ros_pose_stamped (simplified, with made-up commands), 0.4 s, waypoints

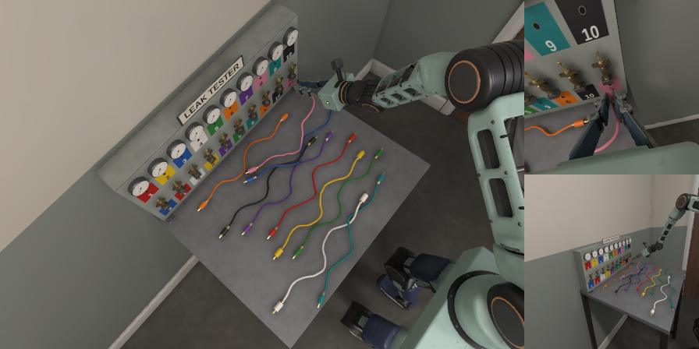R 704 -286 66, 84 0 -54, -1 -100 -1, 13. Base. Camera 319 224 938, 30 -21 -93, -75 -65 -10
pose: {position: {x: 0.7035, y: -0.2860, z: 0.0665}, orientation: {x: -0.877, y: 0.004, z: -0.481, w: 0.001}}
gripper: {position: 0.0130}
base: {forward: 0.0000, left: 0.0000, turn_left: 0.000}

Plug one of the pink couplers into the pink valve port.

pose: {position: {x: 0.7114, y: -0.2870, z: 0.0683}, orientation: {x: -0.876, y: 0.003, z: -0.482, w: 0.001}}
gripper: {position: 0.0000}
base: {forward: 0.0000, left: 0.0003, turn_left: 0.000}
